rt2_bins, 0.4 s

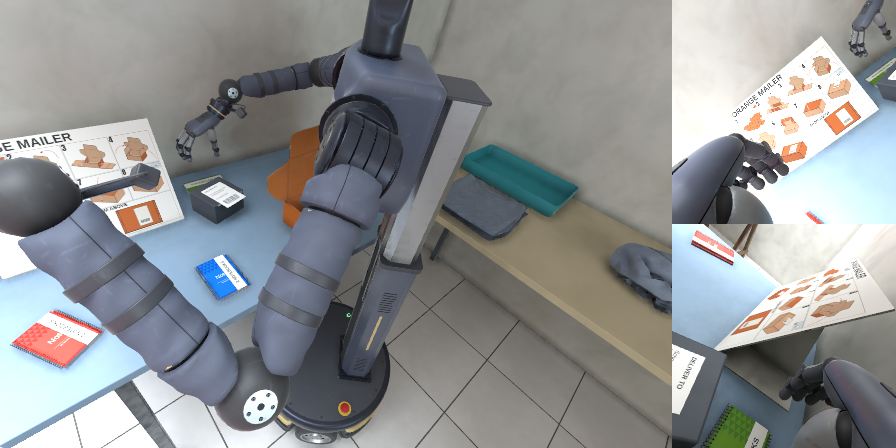R 523 -267 133, 7 7 -99, 69 71 10, 81, tips 15 -4 125, 21 87 125, 4 96 125, -12 99 121, -28 102 104. L 462 300 314, 12 -12 -98, -70 70 -17, 66, tips 15 -7 125, 21 -87 126, 4 -87 125, -13 -88 122, -27 -90 109. Base. Camera 106 625 703, -5 -75 -65, -99 -7 15

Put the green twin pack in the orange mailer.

0 128 128 128 128 128 128 76 128 132 128 128 123 128 128 123 128 128 122 128 129 122 131 128 128 128 128 128 128 81 128 128 128 128 128 128 128 128 128 128 128 128 128 128 128 128 128 128
